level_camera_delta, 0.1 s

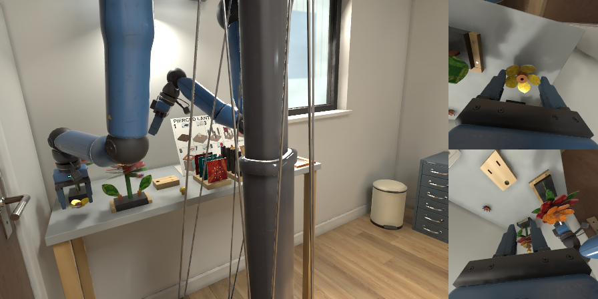R -288 141 978, -50 87 -4, 8 0 -100, 30. L -525 340 794, -8 99 14, -86 0 -51, 69. Base. Camera 393, -1 23 97, 100 6 0

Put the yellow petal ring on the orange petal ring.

R500500500 L502458532499503499491 B500500500
